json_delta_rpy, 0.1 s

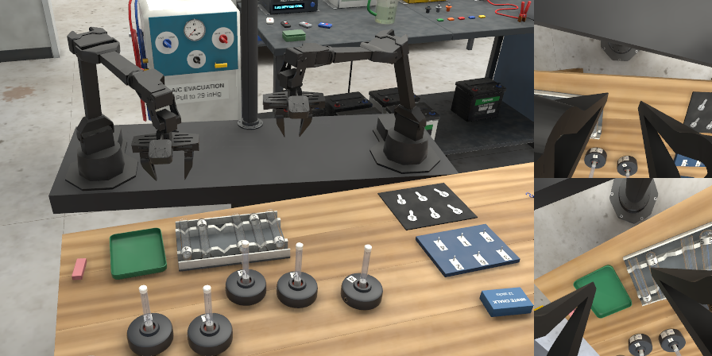R 384 -241 1013, -1 1 -100, 5 100 1, 66. L 282 67 1059, -4 1 -100, 4 100 0, 37. Camera 1476 -137 1713, -83 10 -55, 11 99 1

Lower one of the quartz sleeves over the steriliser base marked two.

{"left": {"position": {"x": 3.0, "y": -0.6, "z": -2.3}, "rotation": {"roll": -0.5, "pitch": 0.6, "yaw": -3.8}}}
